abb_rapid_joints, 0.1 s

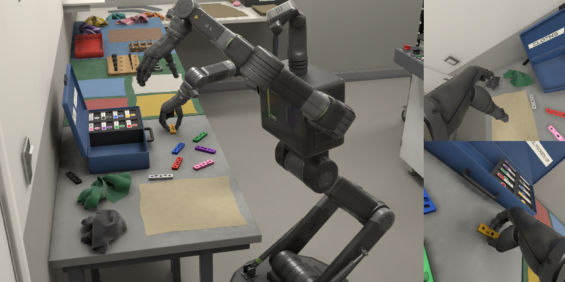R joints 117 118 -115 137 55 -65 43, 306 -453 866, 0 0 -100, 95 -31 -1, 17, tips 15 30 124, 24 62 125, 6 62 125, -10 40 59, -21 40 53. L joints 133 1 -83 66 88 -96 65, 498 -74 1227, 0 0 -100, -100 0 0, 96, tips 15 12 123, 21 -106 124, 4 -106 125, -13 -107 122, -28 -104 102. Torso joints 232. Base. Camera 1084 1467 1808, -40 -80 -44, -89 45 -1
T_ROB_R: MoveAbsJ [117.4,118.0,-115.3,136.6,54.6,-65.1,43.3], vmax, fine, tool0;
T_ROB_R: g_MoveTo 17.1;
T_ROB_R: Set_thumb [15.2,30.0,123.8];
T_ROB_R: Set_index [24.0,61.8,124.8];
T_ROB_R: Set_middle [6.4,62.2,124.8];
T_ROB_R: Set_ring [-9.8,39.8,58.7];
T_ROB_R: Set_little [-21.4,40.2,53.3];
T_ROB_L: MoveAbsJ [132.9,0.8,-83.0,65.8,87.5,-96.5,65.0], vmax, fine, tool0;
T_ROB_L: g_MoveTo 96.0;
T_ROB_L: Set_thumb [15.1,12.0,123.1];
T_ROB_L: Set_index [21.1,-105.7,124.2];
T_ROB_L: Set_middle [4.0,-106.2,125.3];
T_ROB_L: Set_ring [-12.5,-106.9,121.5];
T_ROB_L: Set_little [-28.1,-104.4,102.2];
Set_torso [232.3];
Set_base [0.0,0.0,0.0];

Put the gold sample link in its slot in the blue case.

T_ROB_R: MoveAbsJ [117.4,117.8,-113.3,136.9,56.3,-66.5,42.9], vmax, fine, tool0;
T_ROB_R: g_MoveTo 2.5;
T_ROB_R: Set_thumb [16.8,46.4,118.7];
T_ROB_R: Set_index [22.7,53.9,122.3];
T_ROB_R: Set_middle [5.9,54.5,121.5];
T_ROB_R: Set_ring [-9.8,40.6,57.2];
T_ROB_R: Set_little [-21.2,40.8,52.4];
